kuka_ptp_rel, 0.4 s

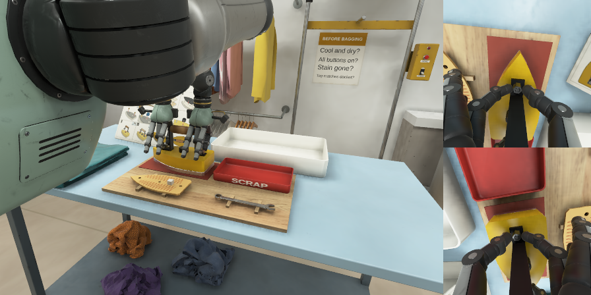R joints 104 11 -119 72 -69 21 -23, 619 -91 96, -1 -1 -100, -99 10 1, 15, tips 0 -17 145, 23 89 140, 0 15 146, -23 89 140. L joints 104 7 -121 71 -66 22 -25, 621 55 94, 1 -1 -100, 100 0 1, 14, tips 0 17 145, 23 -89 140, 0 -15 146, -23 -89 140. Torso joints 707. Base. Camera -168 -405 417, 89 28 -35, 31 -95 3

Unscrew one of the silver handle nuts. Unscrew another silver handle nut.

R: PTP_REL {A1 -2.28, A2 1.15, A3 4.40, A4 -0.58, A5 -3.36, A6 -3.45, A7 18.81}
R: GRIP(7.4)
R: SET_thumb({thumb_x 0.0, thumb_y 4.9, thumb_z 0.4})
R: SET_index({index_x 0.0, index_y 13.7, index_z -10.8})
R: SET_middle({middle_x 0.0, middle_y -3.3, middle_z 0.1})
R: SET_ring({ring_x 0.0, ring_y 13.6, ring_z -11.1})
L: PTP_REL {A1 1.93, A2 -0.89, A3 -3.83, A4 0.88, A5 3.67, A6 2.97, A7 -18.82}
L: GRIP(7.8)
L: SET_thumb({thumb_x 0.0, thumb_y -3.3, thumb_z 0.1})
L: SET_index({index_x 0.0, index_y -12.8, index_z -11.5})
L: SET_middle({middle_x 0.0, middle_y 3.3, middle_z 0.0})
L: SET_ring({ring_x 0.0, ring_y -14.3, ring_z -11.6})
